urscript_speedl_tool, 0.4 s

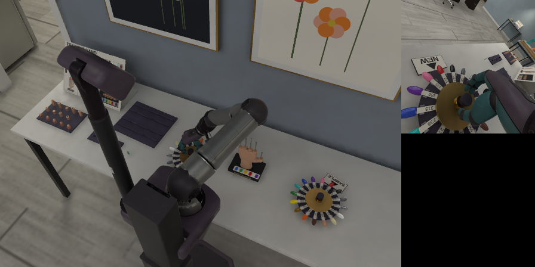R -106 1406 1038, 1 100 1, -100 1 -7, 40, tips 15 19 124, 23 74 125, 6 74 125, -10 40 66, -21 39 60. Base. Camera 1501, -3 78 63, 100 4 0

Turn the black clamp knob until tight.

speedl(in_tool([0.001, -0.002, 0.000, -0.01, 0.01, -1.84]), a=5)
rq_move(147)
set_thumb([0.000, 0.000, 0.000])
set_index([0.000, 0.000, 0.000])
set_middle([0.000, 0.000, 0.000])
set_ring([0.000, 0.000, 0.000])
set_little([0.000, 0.000, 0.000])
set_base([0.000, 0.000, 0.000])
